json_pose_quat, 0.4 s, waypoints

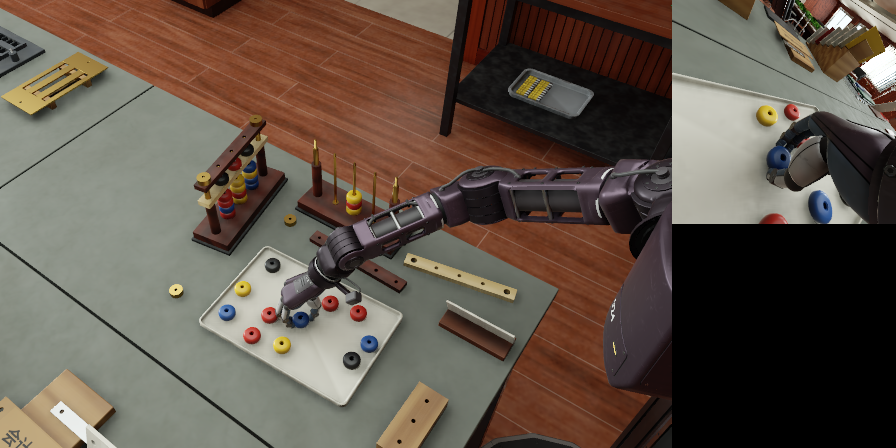R 614 -96 18, 0 0 -100, 88 47 0, 27, tips 13 19 104, 20 59 105, 5 59 106, -8 34 54, -18 33 49. Base. Camera 366 533 1061, 18 -64 -75, -97 -26 -1
{"arm": {"position": [0.614, -0.096, 0.018], "rotation": [0.002, -0.517, -0.856, 0.001], "gripper": 0.027, "thumb": [0.013, 0.019, 0.104], "index": [0.020, 0.059, 0.105], "middle": [0.005, 0.059, 0.106], "ring": [-0.008, 0.034, 0.054], "little": [-0.018, 0.033, 0.049]}, "base": [0.000, 0.000, 0.000]}

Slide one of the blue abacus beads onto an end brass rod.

{"arm": {"position": [0.614, -0.096, 0.021], "gripper": 0.012, "thumb": [0.013, 0.029, 0.102], "index": [0.019, 0.053, 0.104], "middle": [0.005, 0.052, 0.103], "ring": [-0.008, 0.034, 0.051], "little": [-0.018, 0.033, 0.046]}}
